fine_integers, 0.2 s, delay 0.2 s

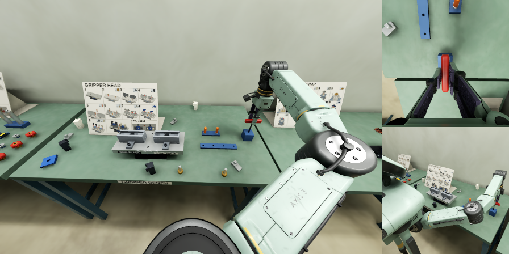R 769 -308 135, 0 0 -100, 100 0 0, 15. Base. Head 1 41. Camera 240 2 538, 76 2 -65, 2 -100 0
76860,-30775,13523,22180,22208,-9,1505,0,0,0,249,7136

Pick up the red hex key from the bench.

76865,-30784,16152,22184,22216,-10,14,16,23,0,258,7136
